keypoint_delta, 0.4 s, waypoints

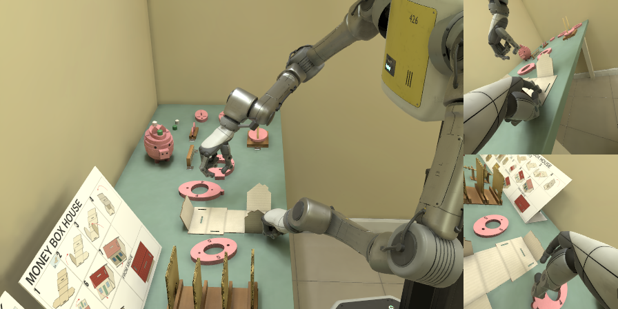R -57 729 1243, 7 100 -2, -90 5 -44, 12, tips 16 31 122, 18 71 123, 7 47 80, -11 43 72. L 115 850 1072, -4 98 20, 63 18 -75, 0, tips 27 -85 102, 31 -118 131, 6 -44 69, -11 -40 63. Base. Camera 1606, -1 47 88, 100 2 0

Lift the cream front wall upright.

R437505485535490506522501520t500500500i500500500m500500500r500500500 L500508504505501489505503490t500500501i499514504m501500499r500500501 B500500500
